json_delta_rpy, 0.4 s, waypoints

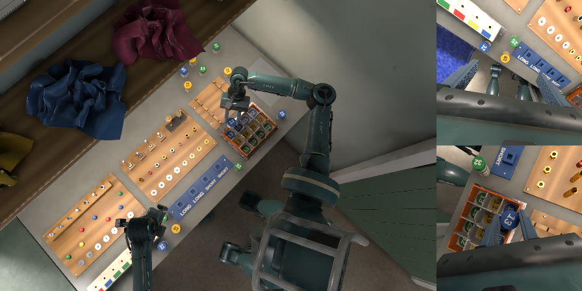R 381 -392 110, -11 53 -84, 98 20 1, 35. L 472 90 231, 0 0 -100, 0 -100 0, 110. Base. Camera 292 -33 1239, 9 -21 -97, -93 -38 0

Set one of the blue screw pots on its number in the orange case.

{"right": {"position": {"x": -11.5, "y": 28.3, "z": 0.9}, "rotation": {"roll": 0.3, "pitch": 0.1, "yaw": 10.3}, "grip": 0.26}, "left": {"position": {"x": -0.1, "y": 0.0, "z": 0.1}}, "base": {"forward": -0.2, "left": 0.3, "turn_left": 0.0}}
